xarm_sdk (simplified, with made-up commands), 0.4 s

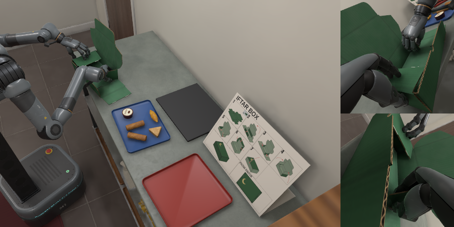R 557 -183 19, 48 -8 -87, 47 86 18, 0, tips 13 40 121, 24 53 123, 6 57 123, -14 59 121. L 521 47 73, 13 -24 -96, -56 78 -27, 51, tips 17 -22 127, 27 -83 126, 6 -95 125, -17 -99 121. Base. Camera -158 -1345 1128, 50 47 -73, 69 -73 0
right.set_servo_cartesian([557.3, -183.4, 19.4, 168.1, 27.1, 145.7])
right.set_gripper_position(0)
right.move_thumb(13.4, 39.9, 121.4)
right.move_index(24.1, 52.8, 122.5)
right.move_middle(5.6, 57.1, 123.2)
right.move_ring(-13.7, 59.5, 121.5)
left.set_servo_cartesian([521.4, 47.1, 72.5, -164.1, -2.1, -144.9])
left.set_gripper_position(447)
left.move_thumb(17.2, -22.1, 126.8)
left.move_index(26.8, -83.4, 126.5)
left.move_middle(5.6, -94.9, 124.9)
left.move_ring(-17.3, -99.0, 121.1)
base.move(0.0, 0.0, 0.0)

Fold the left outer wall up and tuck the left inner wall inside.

right.set_servo_cartesian([554.6, -182.7, 5.2, 169.2, 26.0, 146.3])
right.move_thumb(18.5, 51.3, 117.3)
right.move_index(24.0, 47.7, 120.7)
right.move_middle(5.6, 55.9, 122.7)
right.move_ring(-13.7, 56.6, 120.0)
left.set_servo_cartesian([532.7, 49.9, 66.1, -166.9, -2.0, -156.5])
left.set_gripper_position(184)
left.move_thumb(17.8, -26.9, 121.3)
left.move_index(26.0, -71.5, 123.5)
left.move_middle(5.6, -75.8, 123.6)
left.move_ring(-15.8, -83.8, 120.9)
base.move(-0.1, 0.0, 0.0)
